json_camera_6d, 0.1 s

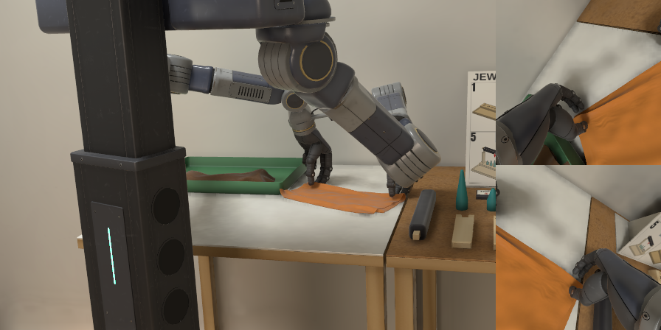R 351 61 1684, -10 99 3, 62 3 78, 24, tips 15 27 124, 24 66 125, 6 66 125, -10 41 65, -21 39 60. L 175 39 1825, -9 99 4, -62 -3 -78, 24, tips 15 -27 124, 24 -66 125, 7 -67 126, -10 -41 64, -21 -39 59. Base. Camera 1281, -7 -97 -24
{"right": {"position": [0.351, 0.061, 1.684], "rotation": [-0.778, -0.097, 0.621, 0.621, 0.033, 0.783], "gripper": 0.024, "thumb": [0.015, 0.027, 0.124], "index": [0.024, 0.066, 0.125], "middle": [0.006, 0.066, 0.125], "ring": [-0.010, 0.041, 0.065], "little": [-0.021, 0.039, 0.060]}, "left": {"position": [0.175, 0.039, 1.825], "rotation": [0.778, 0.099, -0.621, -0.621, -0.026, -0.783], "gripper": 0.024, "thumb": [0.015, -0.027, 0.124], "index": [0.024, -0.066, 0.125], "middle": [0.007, -0.067, 0.126], "ring": [-0.010, -0.041, 0.064], "little": [-0.021, -0.039, 0.059]}, "base": [0.000, 0.000, 0.000]}

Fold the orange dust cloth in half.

{"right": {"position": [0.351, 0.062, 1.684], "rotation": [-0.778, -0.097, 0.621, 0.621, 0.033, 0.783], "gripper": 0.025, "thumb": [0.015, 0.026, 0.125], "index": [0.024, 0.067, 0.125], "middle": [0.006, 0.066, 0.125], "ring": [-0.010, 0.040, 0.066], "little": [-0.021, 0.039, 0.059]}, "left": {"position": [0.175, 0.038, 1.825], "rotation": [0.778, 0.099, -0.621, -0.622, -0.026, -0.783], "gripper": 0.025, "thumb": [0.015, -0.027, 0.124], "index": [0.024, -0.066, 0.126], "middle": [0.006, -0.066, 0.126], "ring": [-0.010, -0.040, 0.066], "little": [-0.021, -0.039, 0.058]}, "base": [0.000, 0.000, 0.000]}
